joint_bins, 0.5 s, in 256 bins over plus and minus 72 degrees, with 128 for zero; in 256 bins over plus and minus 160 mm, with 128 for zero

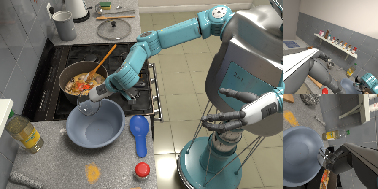R joints 68 37 -56 84 21 -104 36, 569 -373 220, -21 -47 -86, 93 -36 -3, 0, tips 13 41 123, 20 52 125, 4 53 125. L joints 75 36 -41 134 -131 84 -60, 436 39 476, 26 -86 -44, -96 -29 -2, 96, tips 15 12 123, 21 -106 124, 4 -106 125. Torso joints 436. Camera 802 185 941, -40 -49 -77, -77 64 -1

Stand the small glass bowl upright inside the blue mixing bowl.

106 135 137 147 116 147 164 0 128 128 128 128 128 128 128 128 128 128 128 128 128 128 128 128 255 128 128 128 128 128 128 128 128 128 128
